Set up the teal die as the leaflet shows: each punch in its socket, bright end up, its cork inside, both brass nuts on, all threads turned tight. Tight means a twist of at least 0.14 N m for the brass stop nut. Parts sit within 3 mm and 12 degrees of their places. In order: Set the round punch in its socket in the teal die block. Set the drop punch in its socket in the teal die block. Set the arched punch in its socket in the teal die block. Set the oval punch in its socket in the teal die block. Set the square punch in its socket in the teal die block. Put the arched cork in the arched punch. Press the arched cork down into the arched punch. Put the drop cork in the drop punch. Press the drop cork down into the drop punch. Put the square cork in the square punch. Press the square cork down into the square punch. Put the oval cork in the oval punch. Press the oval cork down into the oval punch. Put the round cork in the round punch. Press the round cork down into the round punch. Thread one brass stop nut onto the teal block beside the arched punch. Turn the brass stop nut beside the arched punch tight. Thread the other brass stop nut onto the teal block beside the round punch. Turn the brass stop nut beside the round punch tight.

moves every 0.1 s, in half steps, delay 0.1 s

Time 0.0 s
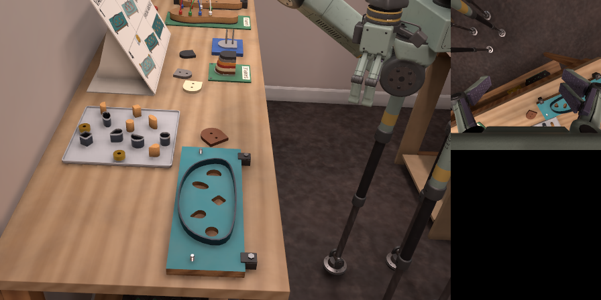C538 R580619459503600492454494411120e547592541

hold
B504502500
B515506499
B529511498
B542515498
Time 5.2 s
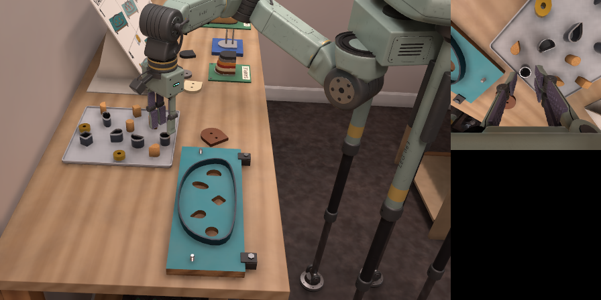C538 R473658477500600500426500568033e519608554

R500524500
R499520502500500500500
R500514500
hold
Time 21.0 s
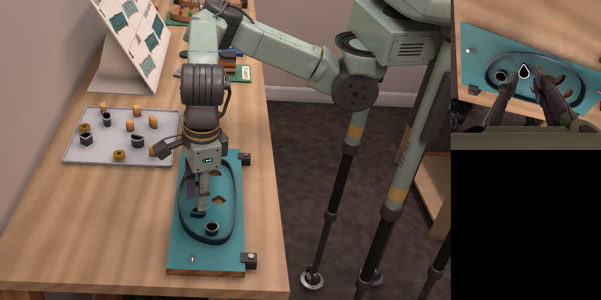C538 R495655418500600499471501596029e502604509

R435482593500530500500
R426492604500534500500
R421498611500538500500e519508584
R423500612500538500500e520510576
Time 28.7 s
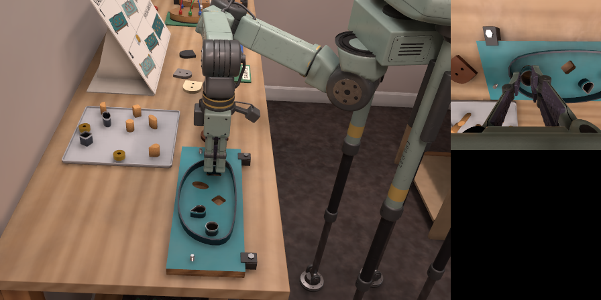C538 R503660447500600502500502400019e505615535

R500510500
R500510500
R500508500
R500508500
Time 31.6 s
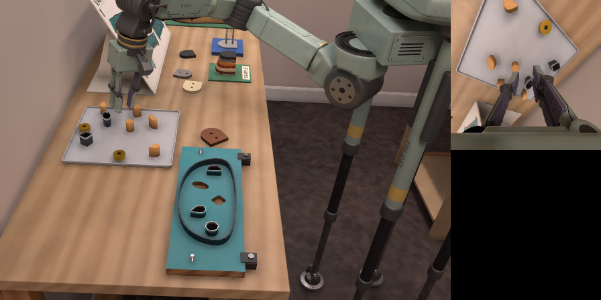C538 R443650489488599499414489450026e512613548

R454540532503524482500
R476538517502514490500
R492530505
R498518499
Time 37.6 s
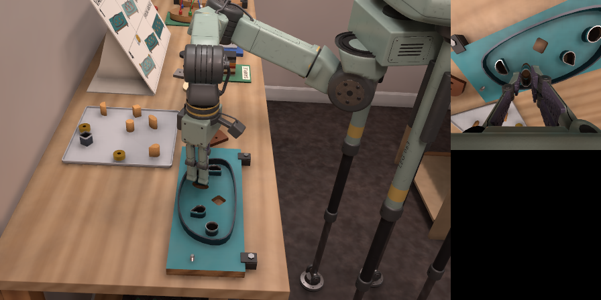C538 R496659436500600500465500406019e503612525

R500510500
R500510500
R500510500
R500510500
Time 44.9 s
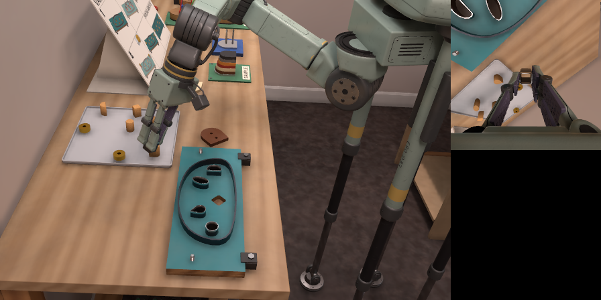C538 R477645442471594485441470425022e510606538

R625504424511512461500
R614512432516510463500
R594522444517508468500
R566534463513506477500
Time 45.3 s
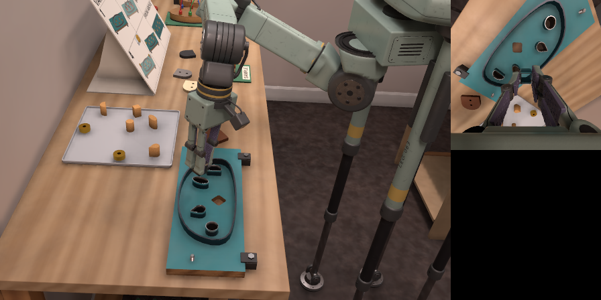C538 R499647429491599495431490428022e506602524

R536542479508504486500
R514540490
R506532496
R503520499500500500500
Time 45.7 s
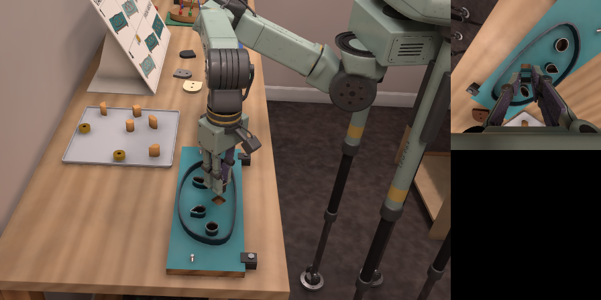C538 R506656425500600500429500430022e503605515

R500510500
hold
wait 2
R498500499
R498504499
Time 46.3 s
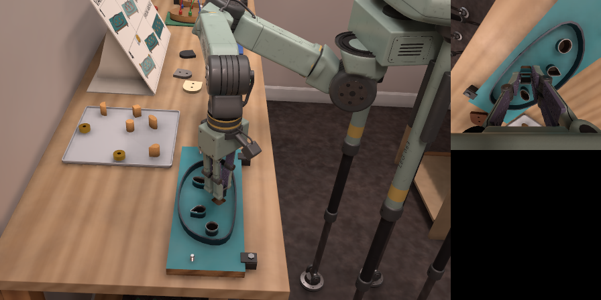C538 R506657425500600500429500430022e503606515

R500508500501500498500
R501510498
R501510498
R500510500
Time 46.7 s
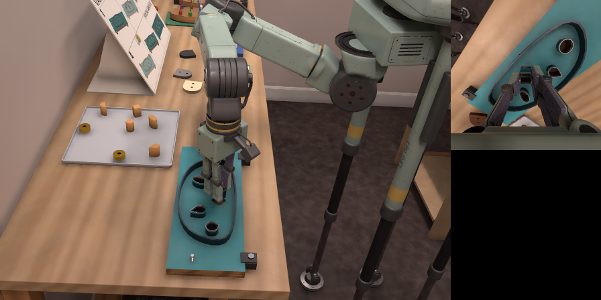C538 R506659425501600501429501430022e502607515

R499510502
R500510500
R500510500
R500510500
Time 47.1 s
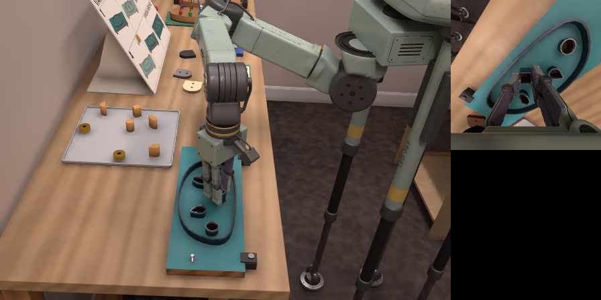C538 R506661425501600500429501430022e502607515

R500510500
R500510500
R500508500
R500504500
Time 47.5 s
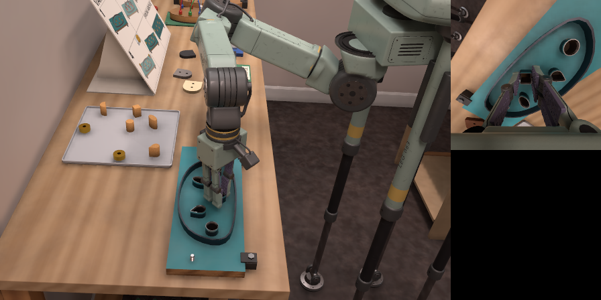C538 R506663425501600501429501430022e502608515

hold
hold
R500500500
hold
hold
hold
R500500500500500500510
R500500500500500500508
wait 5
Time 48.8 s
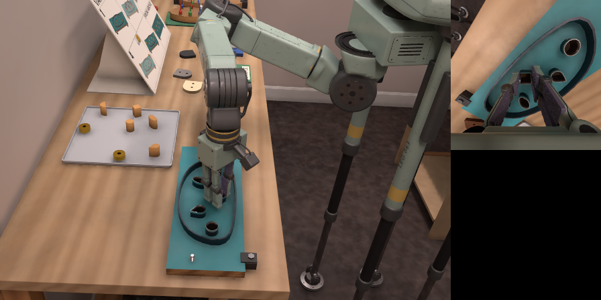C538 R506663425501600500429501430024e502608515

hold
hold
R500492500
R500482500
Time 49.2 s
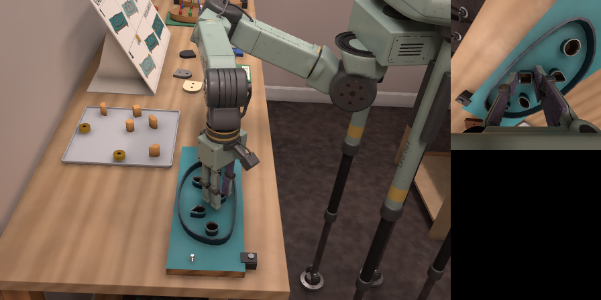C538 R506663425501600500429501430030e502608515

R497464503499500502500
R489450511497502503500
R474444529492504510500
R454448547487508517500
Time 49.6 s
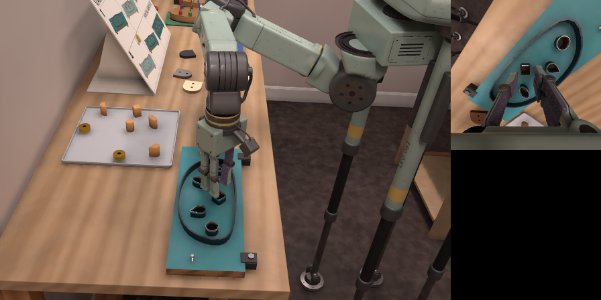C538 R504655427499600498428498431030e503605516

R434462567483512528500
R417476584480516535500
R409490594479518537500
R408496595485518535500
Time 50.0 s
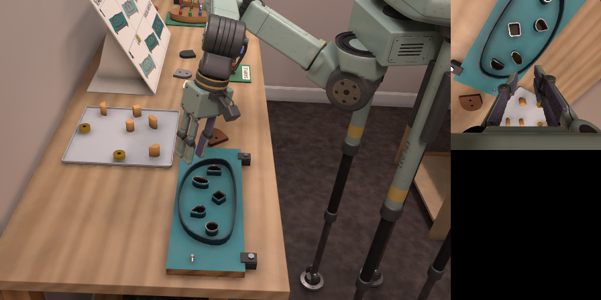C538 R487647445473595485425470442030e513605542

R408500595490518531500
R407500597495518524500
R407500597501518513500
R409500598506520502500
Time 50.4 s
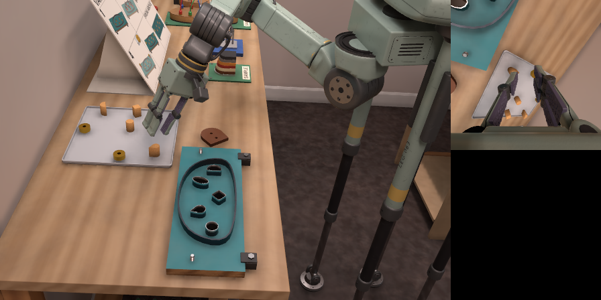C538 R467647466455588486424454453030e522609559

R412500597506520490500
R408502600508518479500
R411502599508518469500e478506479
R415504594507518460500
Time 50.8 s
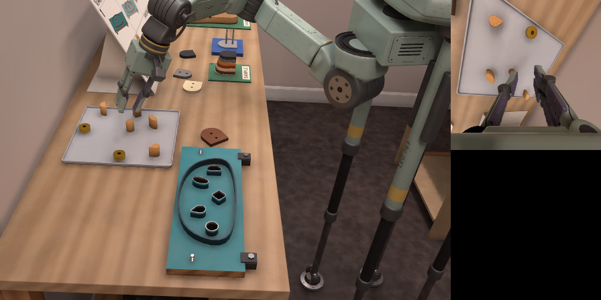C538 R448647487467594496413468462030e522611559

R417512593504518456500
R427522579504514461500
R444534562503512469500
R461540541502508479500
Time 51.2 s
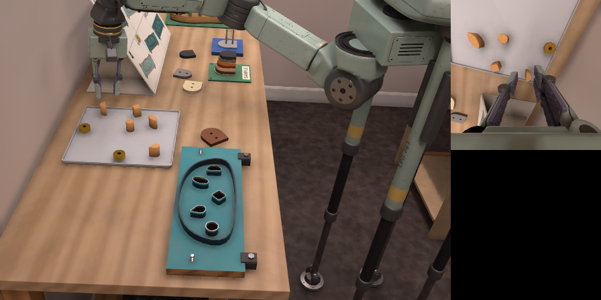C538 R433652504496600500404496472030e512613547

R479536522502504490500
R493528506
R499516497
R501508498
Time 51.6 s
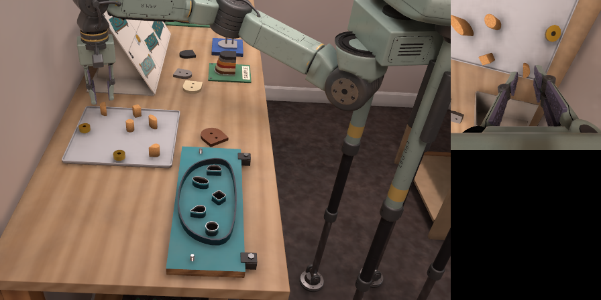C538 R430658507500600500404500474030e510616544

hold
hold
hold
R499506497500502500493
R499514497
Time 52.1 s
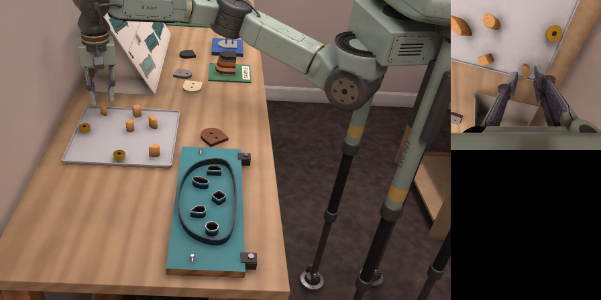C538 R430658507500600500403500474030e510616545

R499520497
R500520500
R500516500500502500500
R500510500
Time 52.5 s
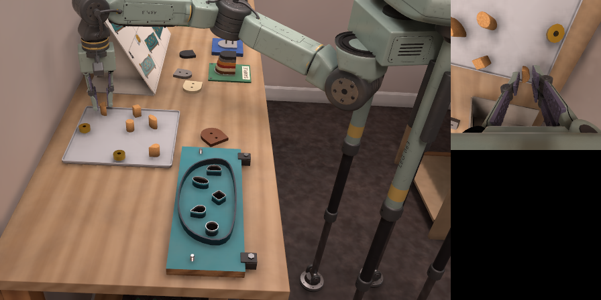C538 R430662507500600500403500475023e510618545

hold
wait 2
R500500500500500500485
hold
hold
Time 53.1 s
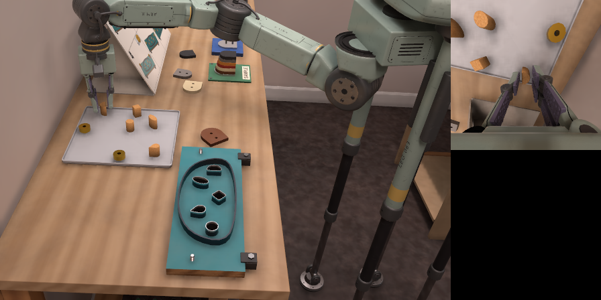C538 R430663507500600500403500475022e510618545

hold
hold
hold
hold
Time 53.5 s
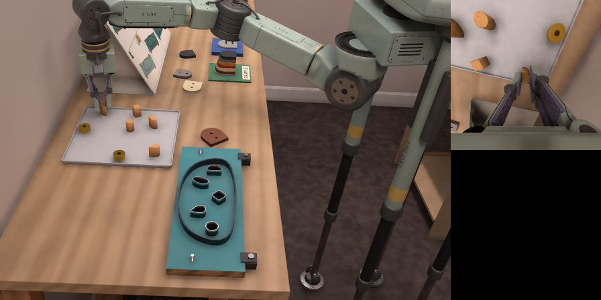C538 R430663507500600500403500475014e510618545

hold
R500494500
R500484500
R500468500
R503450499
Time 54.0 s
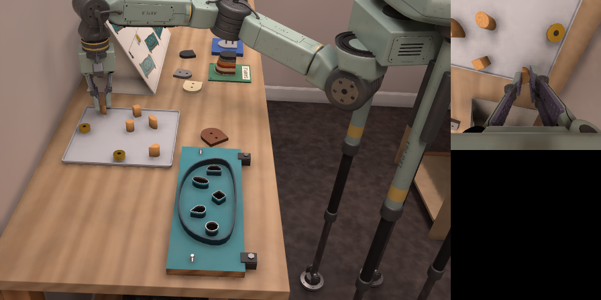C538 R430661507500600500403500476013e510616545

R512438490500508506500
R528434477499520515500
R550444459495536524500
R570460441490552532500
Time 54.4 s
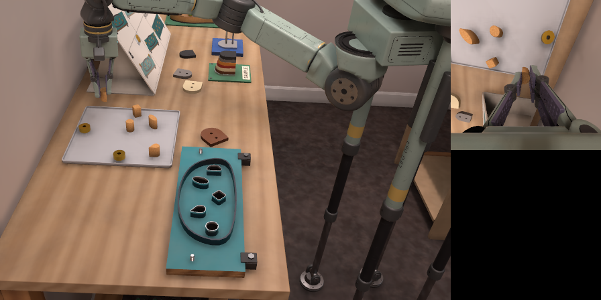C538 R434648504492600500401493485013e515609549

R588476427483564534500
R601490415473572530500e554484555
R610498407466576521500
R613500406462576509500e513504516
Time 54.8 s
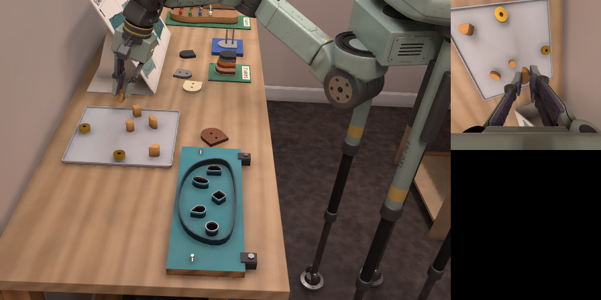C538 R453643487468595497411471534013e526604560

R618500404461578496500e490510494
R616502405465578480500
R615502407472576468500e464482450
R618502404482580459500e447484426
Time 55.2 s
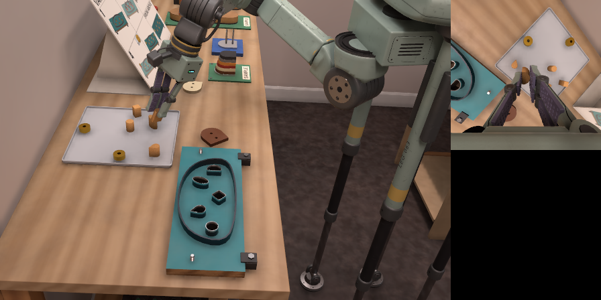C538 R477643468469595491444489582013e523603556

R613506412492576454500e449478414
R592514428502564460500e457482417
R570522445505548470500e456510430
R546532464505532481500e466520455
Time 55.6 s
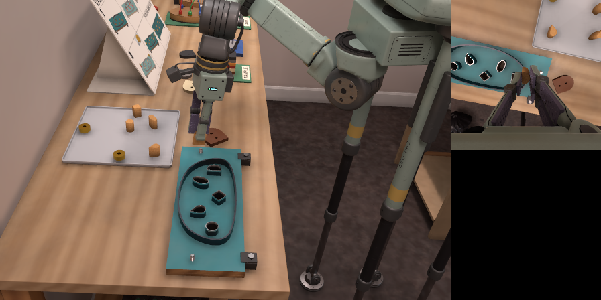C538 R498645451493600498490502600013e513601539

R522536483502516490500
R507530494501506496500
R501522496
R501514498
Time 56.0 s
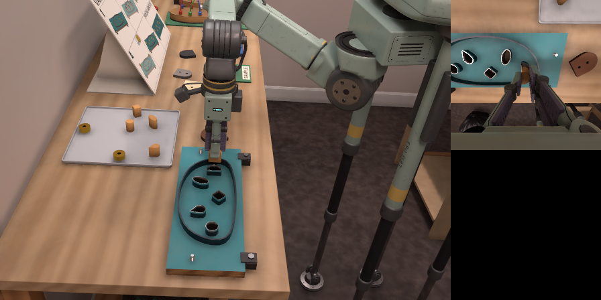C538 R503652447500600500501500600013e510603536

hold
R499500502
hold
hold
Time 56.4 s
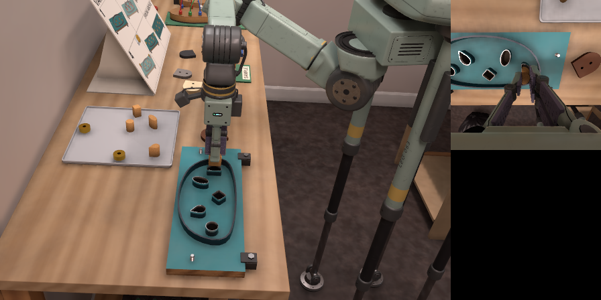C538 R503653447500600500501500600013e510603537

hold
R500502500
R500506500498500499500
R498510499498498499500
R498510499
R500510500
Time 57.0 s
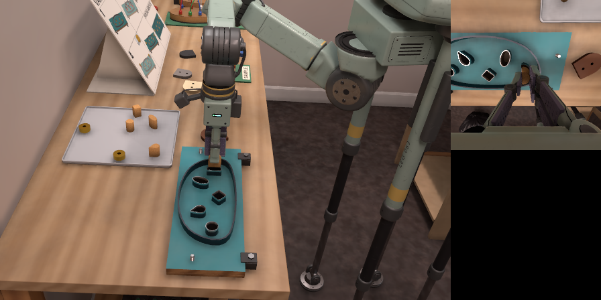C538 R503655447500600499501501600013e510605537

R500510500
R500510500
R500510500
R500510500
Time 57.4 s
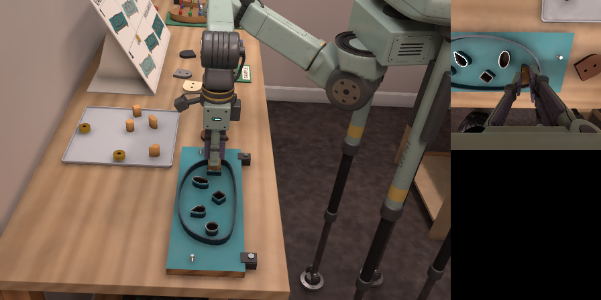C538 R503657447500600499500501600013e510605537

R499512502
R499514502501500498500
R500516500
R500518500
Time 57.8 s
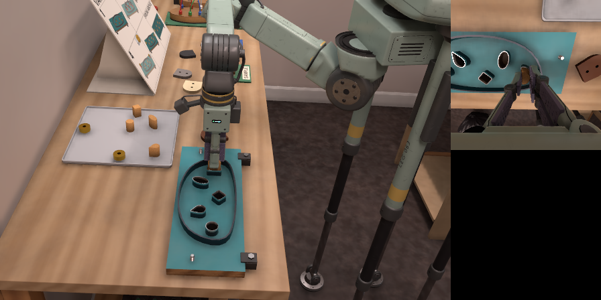C538 R503658447500600499501501600013e509606537

R500518500
R500516500
hold
hold
